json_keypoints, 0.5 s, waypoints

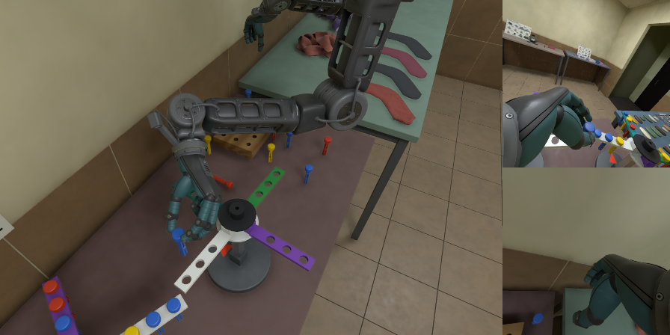R 282 -210 249, 0 0 -100, 57 -82 0, 60, tips 15 9 124, 21 84 125, 4 84 125, -12 85 122. L 376 625 304, 37 72 -58, 89 -46 1, 19, tips 15 -30 124, 23 -64 125, 6 -64 125, -10 -43 56. Base. Camera 240 915 797, 3 -67 -74, -100 -6 2
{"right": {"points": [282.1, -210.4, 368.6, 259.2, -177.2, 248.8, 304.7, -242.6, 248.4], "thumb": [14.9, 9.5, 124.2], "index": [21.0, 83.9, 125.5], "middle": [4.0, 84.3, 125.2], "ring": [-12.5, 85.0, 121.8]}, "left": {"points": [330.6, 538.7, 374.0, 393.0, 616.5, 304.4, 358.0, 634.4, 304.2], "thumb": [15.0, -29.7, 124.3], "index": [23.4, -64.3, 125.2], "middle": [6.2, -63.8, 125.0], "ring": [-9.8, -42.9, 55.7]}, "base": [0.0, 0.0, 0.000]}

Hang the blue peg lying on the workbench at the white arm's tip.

{"right": {"points": [282.0, -210.1, 368.4, 259.2, -176.9, 248.6, 304.6, -242.3, 248.3], "thumb": [15.5, 9.1, 124.3], "index": [21.0, 83.8, 125.4], "middle": [4.0, 84.8, 124.9], "ring": [-12.5, 84.8, 121.8]}, "left": {"points": [302.5, 590.3, 361.4, 373.7, 658.2, 291.6, 354.5, 673.8, 291.5], "thumb": [15.5, -36.6, 122.6], "index": [22.9, -60.2, 124.1], "middle": [6.0, -60.9, 123.5], "ring": [-9.8, -42.1, 56.2]}}
